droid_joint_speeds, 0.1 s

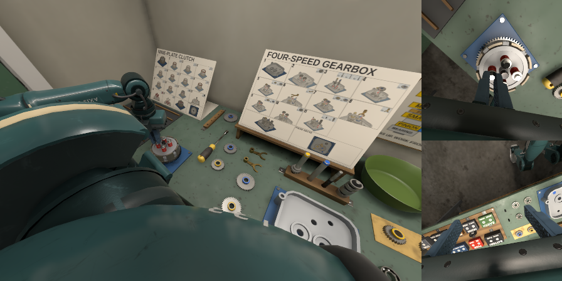R joints 120 -11 64 118 49 101 62, 190 -453 352, 0 0 -100, 0 100 0, 110. L joints 94 120 -98 132 -94 89 58, 209 462 100, -1 0 -100, 71 -71 -1, 9. Torso joints 400. Base. Head 44 46. Camera 87 56 484, 50 48 -72, 69 -72 0

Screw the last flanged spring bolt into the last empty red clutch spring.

[0.00, 0.00, 0.00, 0.00, 0.00, 0.00, 0.00, 0.00, -0.09, 0.02, 0.06, 0.01, 0.01, -0.06, -2.09, 1.00, -0.001, 0.000, 0.000, 0.00, 0.00, 0.00]
